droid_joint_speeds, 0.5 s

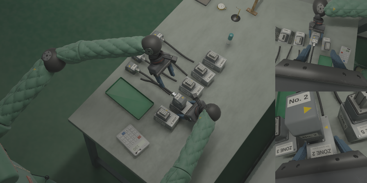R joints -64 144 57 64 -24 78 -84, 958 -267 20, -9 64 -76, 99 14 0, 84. L joints 113 7 -78 54 114 -88 -26, 900 -169 276, 8 -49 -87, -99 -15 0, 66. Torso joints 285. Camera 209 -704 1862, 31 33 -89, 75 -66 2

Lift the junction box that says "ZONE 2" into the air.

[0.00, 0.00, 0.00, 0.00, 0.00, 0.00, 0.00, 0.46, 0.00, 0.00, 0.00, 0.00, 0.00, 0.00, 0.00, 0.40, 0.000]
